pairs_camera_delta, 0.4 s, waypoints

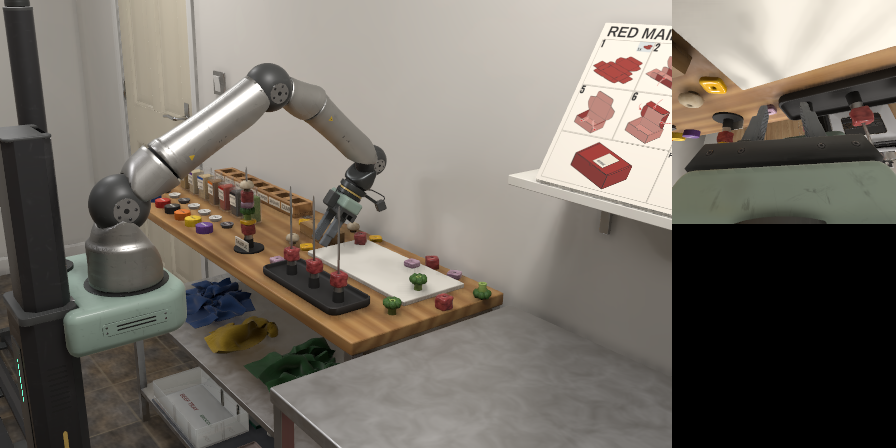R -36 34 1766, -54 84 7, 34 29 -89, 45. Base. Camera 1532, 0 -95 -31

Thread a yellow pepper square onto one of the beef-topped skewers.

position x=-39 y=-16 z=+107 rotation rx=+0.8 ry=+9.3 rz=+0.6
